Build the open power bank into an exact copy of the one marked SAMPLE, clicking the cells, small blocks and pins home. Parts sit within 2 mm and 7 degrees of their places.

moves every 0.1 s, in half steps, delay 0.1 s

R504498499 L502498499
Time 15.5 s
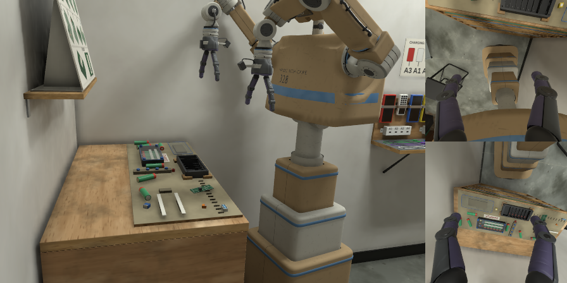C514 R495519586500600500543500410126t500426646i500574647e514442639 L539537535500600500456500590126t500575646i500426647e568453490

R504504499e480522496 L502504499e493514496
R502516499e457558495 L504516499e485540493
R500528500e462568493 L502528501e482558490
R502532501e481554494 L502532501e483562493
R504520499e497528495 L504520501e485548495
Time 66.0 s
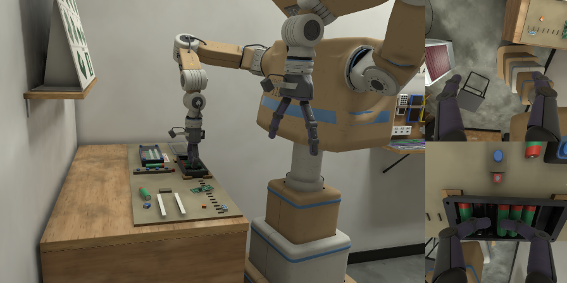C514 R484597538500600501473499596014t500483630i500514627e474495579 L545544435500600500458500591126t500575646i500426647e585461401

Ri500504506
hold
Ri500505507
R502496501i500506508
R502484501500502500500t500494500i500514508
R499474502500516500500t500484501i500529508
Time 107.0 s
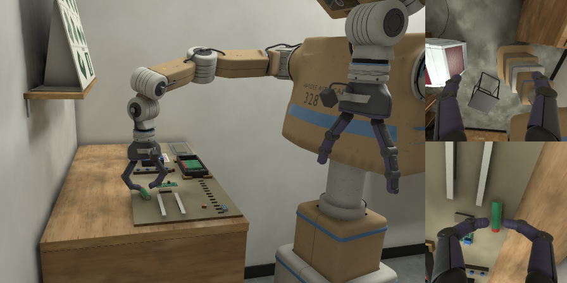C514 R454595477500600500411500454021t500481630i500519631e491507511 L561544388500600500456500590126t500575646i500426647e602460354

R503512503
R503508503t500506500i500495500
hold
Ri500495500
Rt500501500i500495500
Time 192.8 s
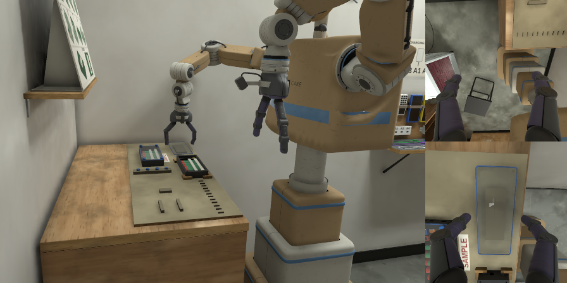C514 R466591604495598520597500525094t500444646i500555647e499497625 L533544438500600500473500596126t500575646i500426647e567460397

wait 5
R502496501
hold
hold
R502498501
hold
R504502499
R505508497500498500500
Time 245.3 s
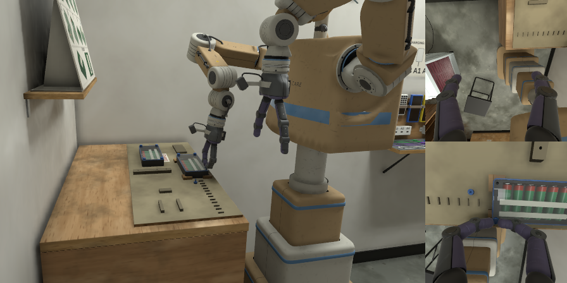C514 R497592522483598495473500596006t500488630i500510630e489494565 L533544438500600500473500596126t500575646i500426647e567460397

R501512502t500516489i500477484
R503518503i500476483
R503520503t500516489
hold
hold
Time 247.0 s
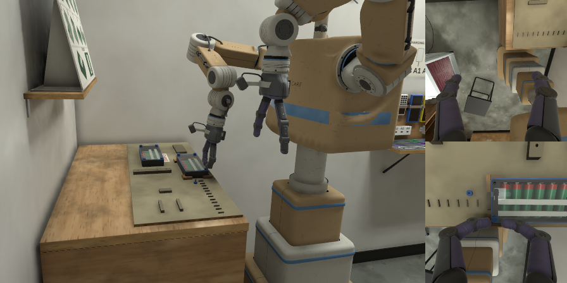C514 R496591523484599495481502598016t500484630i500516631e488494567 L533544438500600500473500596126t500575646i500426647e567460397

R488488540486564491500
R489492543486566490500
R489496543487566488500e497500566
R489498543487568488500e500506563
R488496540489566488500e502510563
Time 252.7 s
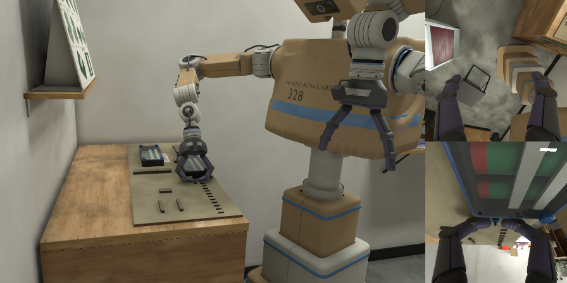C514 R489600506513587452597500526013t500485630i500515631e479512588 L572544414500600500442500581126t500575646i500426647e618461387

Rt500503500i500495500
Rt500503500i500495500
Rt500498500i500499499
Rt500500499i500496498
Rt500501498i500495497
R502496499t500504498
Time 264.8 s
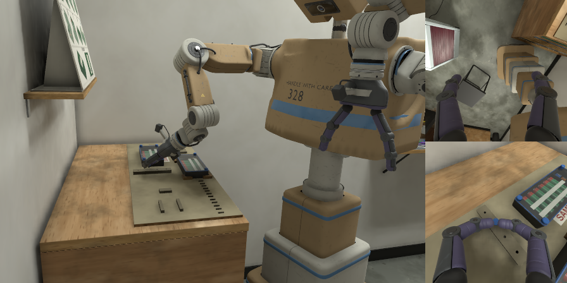C514 R446593528431564533542500591005t500488630i500510630e482502523 L572544413500600500442500581126t500575646i500426647e618461387

hold
hold
R500502500
R496506499
R496506501
R499502502
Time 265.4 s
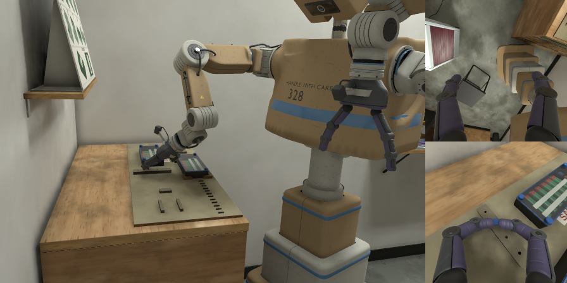C514 R446595527431564533542500591006t500488630i500511630e482503523 L572544413500600500442500581126t500575646i500426647e618461387

R501502502
hold
R501504502
hold
hold
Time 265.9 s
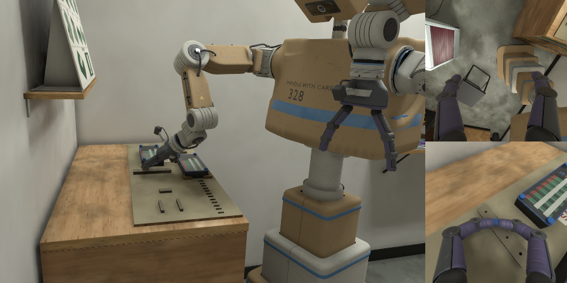C514 R446595527430564533542500591006t500488630i500511630e482503523 L572544413500600500442500581126t500575646i500426647e618461387

R501504504
R501506504
R501506504
hold
hold
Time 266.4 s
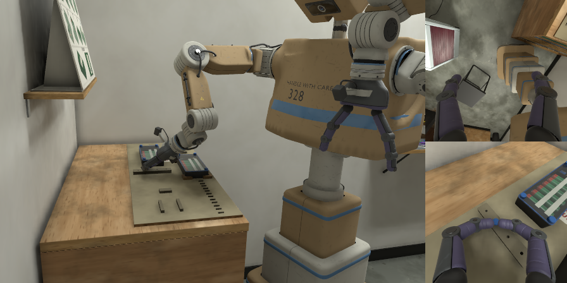C514 R446596527430564532542500591006t500488629i500510630e482504523 L572544413500600500442500581126t500575646i500426647e618461387

R500498506t500506497i500492496
R503492505t500508495i500489494
Ri500488494
Rt500509495i500487493
R501500502
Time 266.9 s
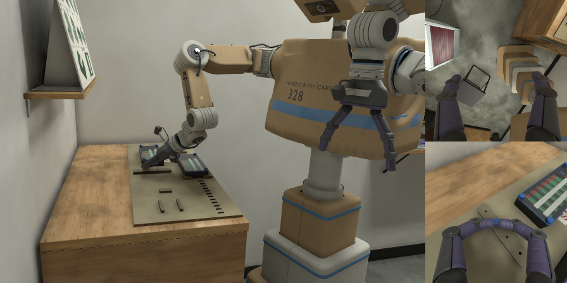C514 R446595527431564533542500591005t500489629i500511630e482503523 L572544413500600500442500581126t500575646i500426647e618461387

hold
R502500501
hold
R502500501
hold
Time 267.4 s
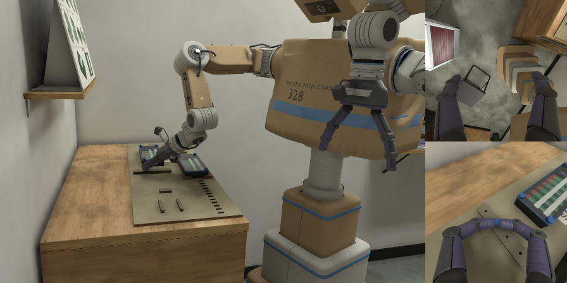C514 R446595527431564533542500591005t500489629i500511631e482504523 L572544413500600500442500581126t500575646i500426647e618461387

hold
R499500502
R499500504
R501500504
R503500505
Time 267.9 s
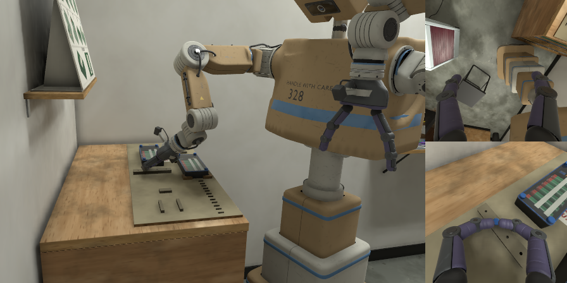C514 R446595527431564533542500591005t500489629i500511631e482504523 L572544413500600500442500581126t500575646i500426647e618461387

hold
R503500503
hold
R501500502
Rt500508496i500486491
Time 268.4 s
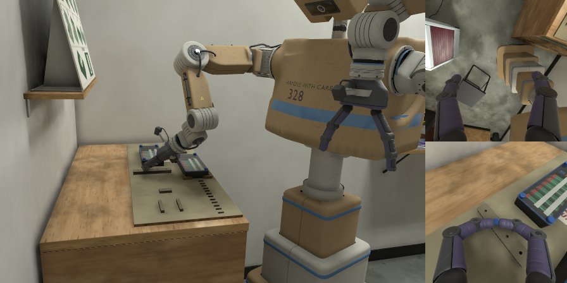C514 R446595527430564533542500591005t500489629i500511631e482504523 L572544413500600500442500581126t500575646i500426647e618461387

R501504502
R501506502
hold
hold
Rt500509493i500489494
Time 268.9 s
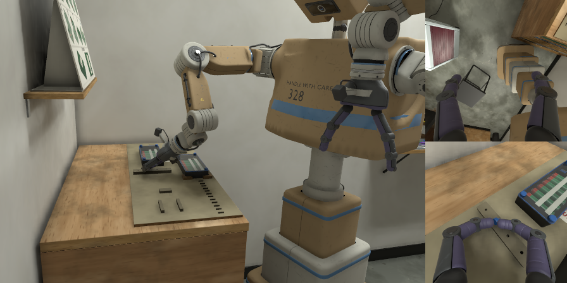C514 R446596527431564533542500591004t500488631i500509629e483504523 L572544413500600500442500581126t500575646i500426647e618461387

hold
R501496502
R501492502
R501486502501498498500
R502484499500490494500
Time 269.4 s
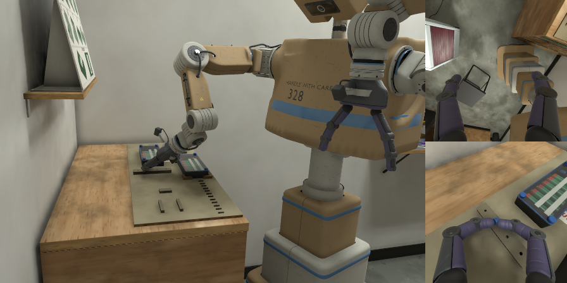C514 R446596527431564532542500591004t500488631i500509629e482504523 L572544413500600500442500581126t500575646i500426647e618461387

R504484495502480488500i500490495
R505488489503470482500
R507490483504462480500e478472550
R508492480502458480500e471484573
R508494480501456482500e472492585
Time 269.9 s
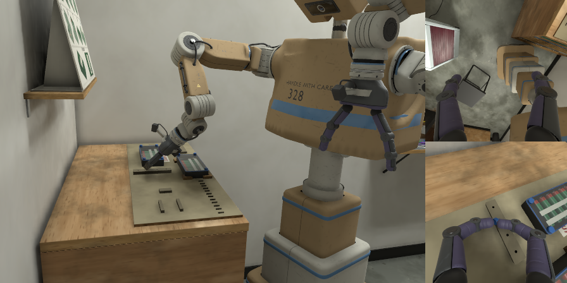C514 R447593524434573517518493598004t500488630i500509629e479496531 L572544413500600500442500581126t500575646i500426647e618461387

R508496480501454484500e475500595
R511498478500454485500e481512603
R511498478500452487500e486518607
R508500480499452491500i500490496e495524605
R508504480497450495500e501534607
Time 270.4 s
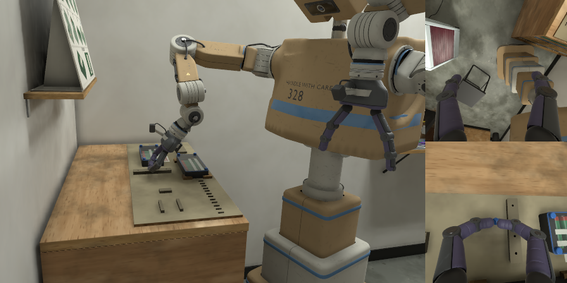C514 R449593517443582492474491596004t500488630i500509629e473497555 L572544414500600500442500581126t500575646i500426647e618461387

R508506481497452497500e508542603
R506508487494458498500e517536589
R504508493494468500500e516524565
R505512497496478501500e513520540
R502512499498488501500
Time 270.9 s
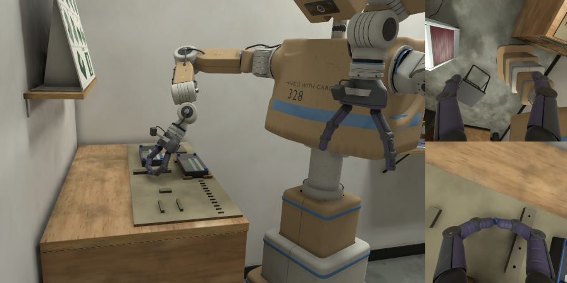C514 R450596512451582471442494581004t500488631i500509629e475505578 L572544414500600500442500581126t500575646i500426647e618461387

R502512501498494499500
R502510501t500510492i500491497
R504508501
R504504501
hold
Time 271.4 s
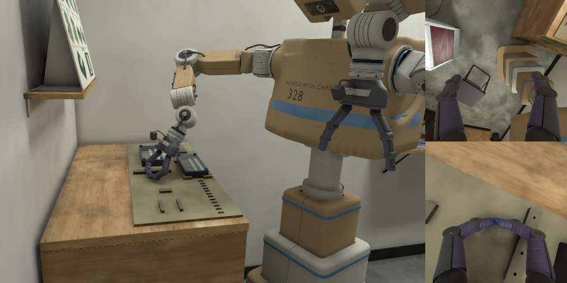C514 R450599512452582468439495579004t500488631i500509629e476508581 L572544414500600500442500581126t500575646i500426647e618461387

hold
Rt500505496i500495499
Rt500499500i500499500
Rt500498500i500502500
Rt500496500i500505500
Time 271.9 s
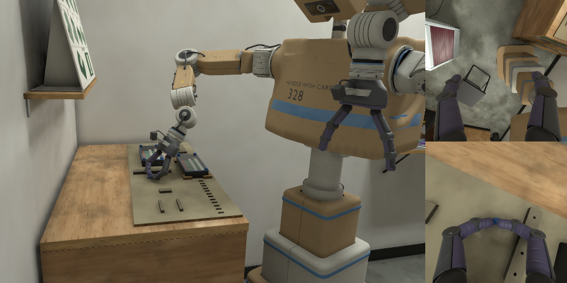C514 R451599512452582468439495579005t500487631i500509629e476508581 L572544414500600500442500581126t500575646i500426647e618461387

Rt500494500i500508501
Rt500496500
Rt500498499i500504501
hold
R502494501t500501499
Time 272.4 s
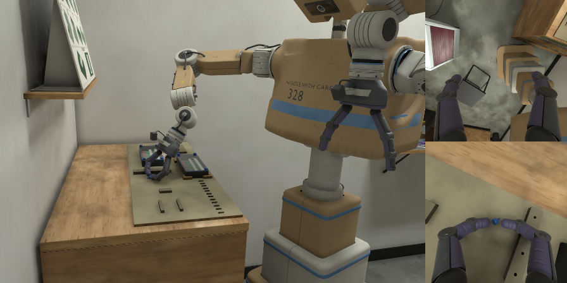C514 R451599512452582468439495579017t500482630i500516630e476508581 L572544414500600500442500581126t500575646i500426647e618461387

R502486501
R502482499500504500500t500499500i500501500
R502482499502514501500t500499500
R502486499504526501500
R502490499504536501500
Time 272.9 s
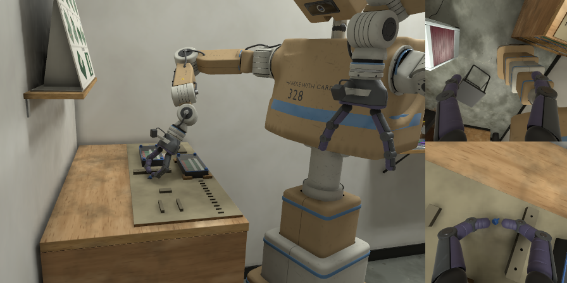C514 R451596512450582472444494583018t500482630i500517630e476507579 L572544414500600500442500581126t500575646i500426647e618461387

R503492497503544503500
R505494497502546507500
R506494495503548509500e497500374
R507494496503548511500e511492363
R507494498502548515500e522492367
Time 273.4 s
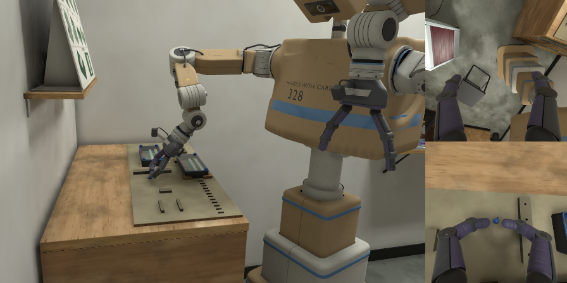C514 R451595512440580495480492598019t500482630i500517630e473506556 L572544414500600500442500581126t500575646i500426647e618461387

R507496498499546518500e533492372
R507498498498544520500e544492377
R507498498498544520500e555492383
R507498498498540520500e555504404
R504496499496532520500e550510425
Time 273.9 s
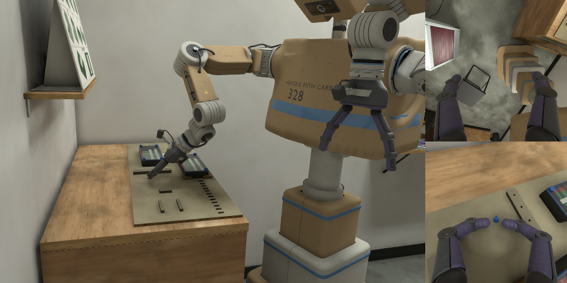C514 R452595512431569519522495597019t500482630i500517630e482504524 L572544413500600500442500581126t500575646i500426647e618460387

R504498501497522516500
R504498501498516512500e527510466
R504500501498510506500
R502498501499506504500
hold
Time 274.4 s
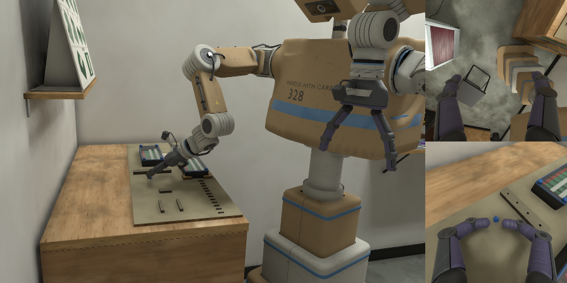C514 R453595511427562530538500593019t500482630i500517630e491506511 L572544413500600500442500581126t500575646i500426647e618461387

hold
hold
R499502504500496500500t500501500i500499500
R498508506500492500500
R496512507500488500500
R493512508500484500500
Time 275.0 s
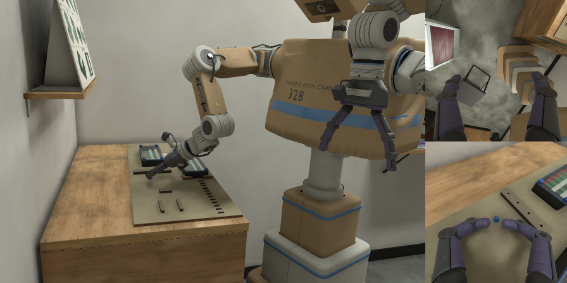C514 R453596512427562528536500593018t500482630i500517630e491507511 L572544413500600500442500581126t500575646i500426647e618461387

R496510507500486500500
R498506506500490500500
R499502504499494502500
R499502504500496500500
hold
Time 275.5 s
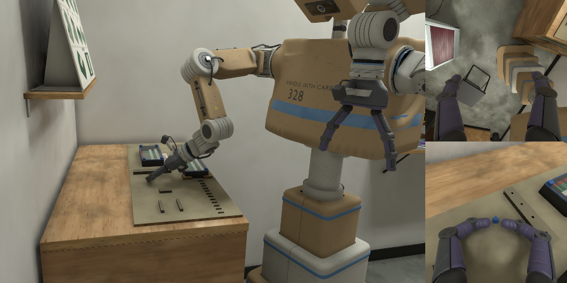C514 R451599513424561521526500597017t500483630i500516630e490509513 L572544413500600500442500581126t500575646i500426647e618461387

hold
hold
Rt500504500i500495500
hold
Rt500504500i500495500
Rt500503500i500495500
